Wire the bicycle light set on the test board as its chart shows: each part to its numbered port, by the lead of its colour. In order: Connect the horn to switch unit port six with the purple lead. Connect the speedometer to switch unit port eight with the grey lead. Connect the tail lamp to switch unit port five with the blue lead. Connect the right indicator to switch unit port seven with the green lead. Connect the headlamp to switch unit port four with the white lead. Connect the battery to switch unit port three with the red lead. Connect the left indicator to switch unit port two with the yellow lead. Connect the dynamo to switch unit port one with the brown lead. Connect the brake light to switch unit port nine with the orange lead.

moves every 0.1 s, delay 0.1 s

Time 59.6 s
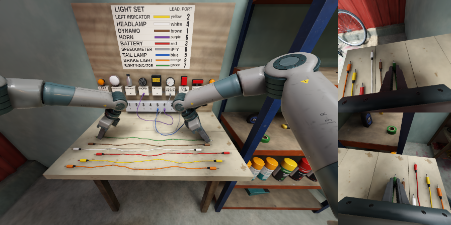C531 R554610360557582497495500400010e584519327 L405610365443582501502500600010e384526312

L500499499
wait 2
R499493499 L501492499
R498485499 L503483499
R496469500500499500500 L506464500500501500500
R496455502499497499500 L511447502500503500500
R501445506498492498500 L519436507500508500500
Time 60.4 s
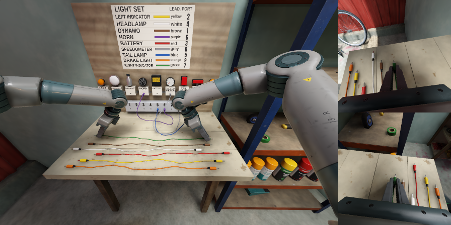C531 R553607360557582497495500400010e584517326 L406606365443582501502500600010e384524311

R508444510496487497500 L528433511500513500500
R515453516495482495500 L536436517500519501500e523468498
R521464519494479494500 L542444520500523501500e526470500
R524473522494477493500 L546460521500525501500
R524478524493476493500e508492493 L547477521500526500500
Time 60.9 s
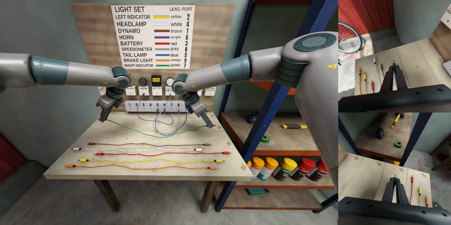C531 R556588365561579503512495401010e585508321 L416582371444582512521500598010e390511309

R523481525493476493500 L549491521500526500500
R521482525493476493500 L550498520500526500500
R519483525494476493500 L552500519501526500500
R517483525494475493500 L554501517501527500500
R516484525494475493500 L556501515501527500500
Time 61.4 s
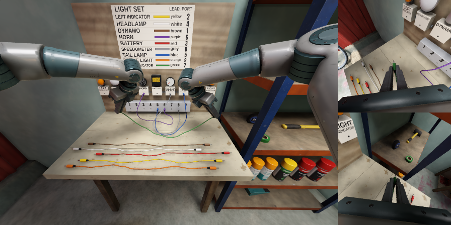C531 R565580375565575516542483411010e589505318 L435577379451582530553501585010e398508312

R514484525493475493500 L558502514500527499500e522502511
R512485525493476493500 L560502513500526499500
R510486525493476493500 L561502511500526499500
R508486525494476494500 L562502508500526500500
R506486525494475494500 L564502506500527500500
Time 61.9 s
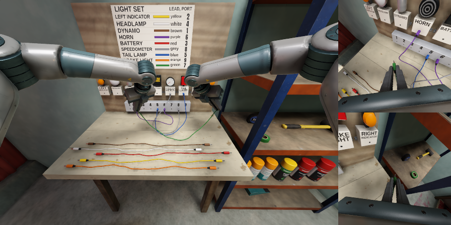C531 R570574385563571531567470432010e594503316 L458578385465582545580500560010e407508316

R505487524494475493500 L565502503500527500500
R503488523493475493500 L566502502500526499500
R501489522493476493500e509498495 L567502501501526499500e525505510
R500489521493476493500e509498495 L567505502501526499500
R499490522494476494500e509499496 L564514509501525499500
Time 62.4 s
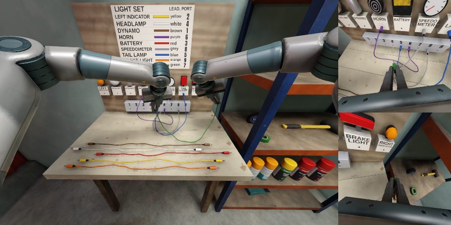C531 R572570395557569545582458461010e598502313 L483579387483582554596501529010e416510320

R498492525494476494500 L558524520500523499500
R497498536494477494500 L542534534500517499500
R496504546495480494500 L526540544
R496508546496485496500 L512540553
R497508538 L504536556501502500500
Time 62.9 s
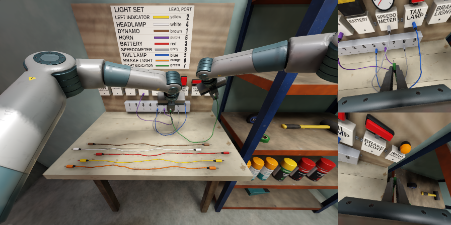C531 R571568407547570554586449492010e600504313 L504589396499582557600500501010e427519327

R498504523500495499500 L501526548
L499515536
R499499503 L498507520
hold
L498500503
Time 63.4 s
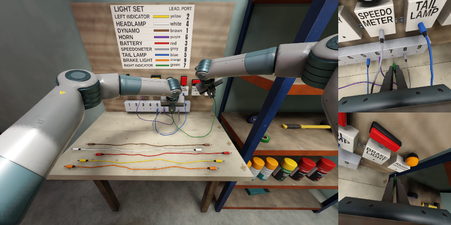C531 R570571417543570557585447500010e598508316 L506599413500582557600500499010e434530331

L498500501
R499499499
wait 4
R498498498 L498499499
hold
hold
